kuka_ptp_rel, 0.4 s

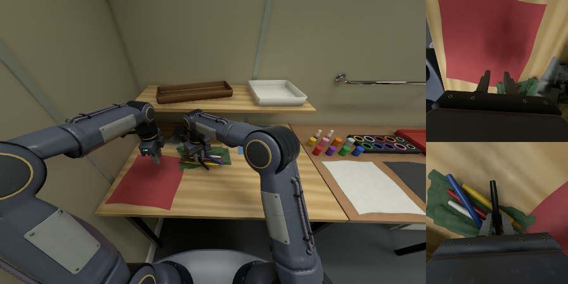R joints -37 52 -3 65 -15 76 2, 508 68 30, 0 0 -100, -61 79 0, 20. L joints -2 18 6 89 -22 77 -76, 459 234 91, 0 0 -100, 100 0 0, 30. Torso joints 310. Base. Head 0 42. Camera 56 1 550, 74 0 -67, 0 -100 0

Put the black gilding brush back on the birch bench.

R: PTP_REL {A1 -0.04, A2 -0.37, A3 -0.05, A4 0.81, A5 -0.12, A6 -0.87, A7 0.11}
R: GRIP(14.3)
